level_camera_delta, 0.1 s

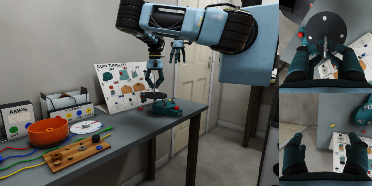R 255 49 1114, 0 100 0, -61 0 -79, 112, tips 19 -66 131, 19 66 131, -19 66 131, -19 -66 131. L 76 158 827, 0 100 -1, -100 0 6, 4, tips 18 10 130, 19 -10 131, -19 -4 130, -19 7 130. Base. Camera 321, 0 23 97, 100 1 0

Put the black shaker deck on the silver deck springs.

R500500500 L544501551501502500496t500490496i500516493m500514492r500485493 B500500500
